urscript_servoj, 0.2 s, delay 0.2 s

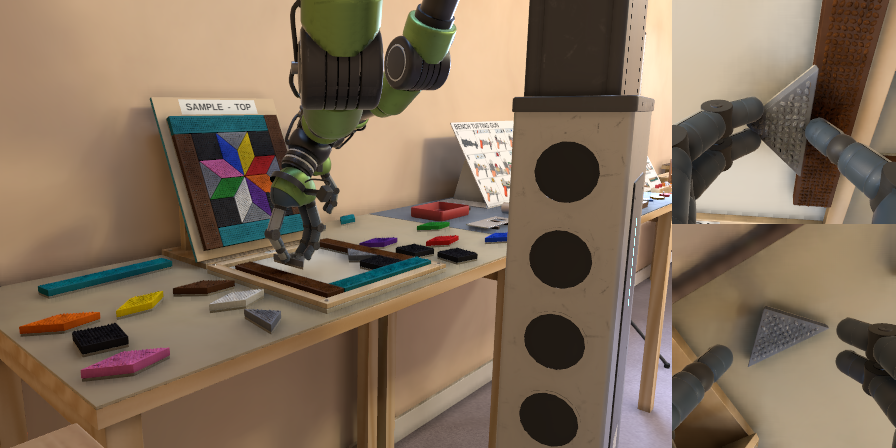R joints 32 26 52 42 -74 81, 586 -455 55, 8 -6 -99, -58 -81 0, 67, tips 0 -43 145, 12 42 147, -12 42 146. L joints -53 12 71 -31 -109 -53, 369 -74 48, 0 0 -100, 22 98 0, 27, tips 0 23 145, 12 -22 147, -12 -22 146. Torso joints 816. Base. Camera -226 751 303, 51 -84 -20, -85 -52 0
servoj([0.5591, 0.4525, 0.9021, 0.7290, -1.2892, 1.4066]) # right
rq_move(119) # right
set_thumb([0.000, -0.043, 0.145]) # right
set_index([0.012, 0.042, 0.147]) # right
set_middle([-0.012, 0.042, 0.146]) # right
servoj([-0.9267, 0.2166, 1.2327, -0.5399, -1.8938, -0.9200]) # left
rq_move(199) # left
set_thumb([0.000, 0.023, 0.145]) # left
set_index([0.012, -0.022, 0.147]) # left
set_middle([-0.012, -0.022, 0.146]) # left
set_torso([0.816])
set_base([0.000, 0.000, 0.0000])

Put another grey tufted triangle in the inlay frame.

servoj([0.5536, 0.4840, 0.7755, 0.7439, -1.2081, 1.3398]) # right
rq_move(118) # right
set_middle([-0.012, 0.041, 0.147]) # right
servoj([-0.9224, 0.2274, 1.1941, -0.5336, -1.8732, -0.9017]) # left
rq_move(229) # left
set_thumb([0.000, 0.013, 0.142]) # left
set_index([0.012, -0.013, 0.144]) # left
set_middle([-0.012, -0.015, 0.144]) # left
